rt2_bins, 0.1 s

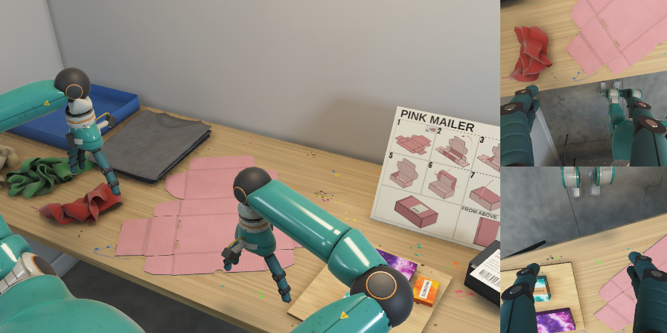R 437 -39 126, 0 0 -100, 0 100 0, 126, tips 0 -75 146, 12 74 147, -12 74 147. L 367 389 229, 0 0 -100, 0 -100 0, 126, tips 0 75 145, 12 -74 147, -12 -74 147. Base. Camera -142 -576 954, 60 56 -57, 66 -75 -4

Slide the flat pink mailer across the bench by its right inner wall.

0 128 128 128 128 128 128 0 128 128 128 128 128 128 128 128 128 128 128 128 128 128 128 0 128 128 128 128 128 128 128 128 128 129 129 129
